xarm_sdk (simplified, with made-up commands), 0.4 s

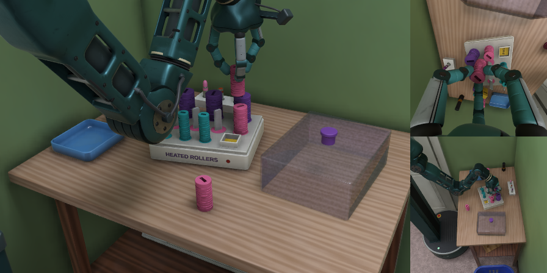R 538 -74 971, 13 6 -99, -87 49 -9, 23, tips 0 -20 152, 17 10 152, -18 10 152. Camera -260 -420 1309, 77 41 -49, 44 -89 -5
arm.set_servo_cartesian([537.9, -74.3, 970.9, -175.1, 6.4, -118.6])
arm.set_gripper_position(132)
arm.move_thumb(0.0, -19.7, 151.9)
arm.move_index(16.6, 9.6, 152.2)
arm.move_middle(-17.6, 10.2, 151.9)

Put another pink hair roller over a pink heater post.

arm.set_servo_cartesian([512.3, -42.8, 954.4, -175.0, 6.6, -109.2])
arm.set_gripper_position(46)
arm.move_thumb(0.0, -9.3, 147.5)
arm.move_index(3.5, 2.1, 145.1)
arm.move_middle(-4.6, 2.7, 145.6)
